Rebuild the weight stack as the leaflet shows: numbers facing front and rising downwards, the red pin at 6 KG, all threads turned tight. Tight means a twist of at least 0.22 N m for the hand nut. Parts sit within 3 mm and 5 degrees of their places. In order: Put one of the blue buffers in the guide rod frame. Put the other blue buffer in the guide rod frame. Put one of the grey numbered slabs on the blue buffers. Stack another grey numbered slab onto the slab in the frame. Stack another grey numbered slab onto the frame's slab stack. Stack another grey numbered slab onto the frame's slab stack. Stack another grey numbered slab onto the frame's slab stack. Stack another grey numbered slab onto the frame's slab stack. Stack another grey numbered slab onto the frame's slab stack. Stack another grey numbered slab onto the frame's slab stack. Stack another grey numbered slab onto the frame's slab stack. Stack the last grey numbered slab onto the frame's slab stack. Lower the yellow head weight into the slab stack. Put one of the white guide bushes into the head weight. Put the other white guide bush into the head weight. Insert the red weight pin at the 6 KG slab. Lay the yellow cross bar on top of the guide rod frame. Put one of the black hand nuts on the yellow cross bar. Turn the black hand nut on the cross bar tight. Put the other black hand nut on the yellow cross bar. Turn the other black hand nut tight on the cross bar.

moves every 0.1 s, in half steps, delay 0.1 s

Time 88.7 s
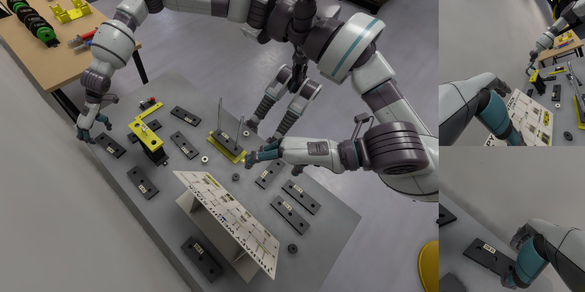C560 R367701379499600499441498419070t521513653i530603655m506603654e428605498 L540622306469595503595531490119t521514652i530370654m506370654e675641306

R528526473
R526540474
R518546482e498510478
R509546493
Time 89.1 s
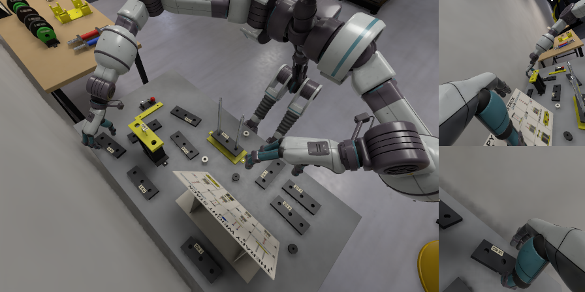C560 R371707374499600499441498419070t521513653i530603655m506603654e428606494 L541622306469595503595531490119t521514652i530370654m506370654e675641306

R503536497
R500530500
R500522500
R500512500
